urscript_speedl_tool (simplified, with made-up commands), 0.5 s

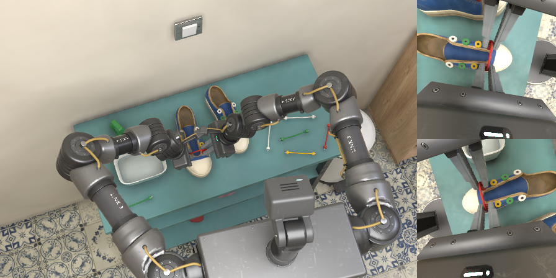R 43 1786 708, -47 88 -2, -26 -12 96, 10. L -13 1785 690, 31 92 22, 26 14 -96, 10. Base. Camera 2674, 3 92 38, 100 -3 0

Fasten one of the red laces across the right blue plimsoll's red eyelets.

right: speedl(in_tool([-0.007, 0.000, 0.024, 0.02, 0.02, -0.01]), a=5)
right: rq_move(255)
left: speedl(in_tool([-0.004, -0.001, 0.024, 0.01, 0.03, 0.00]), a=5)
left: rq_move(255)
set_base([0.000, 0.000, 0.000])
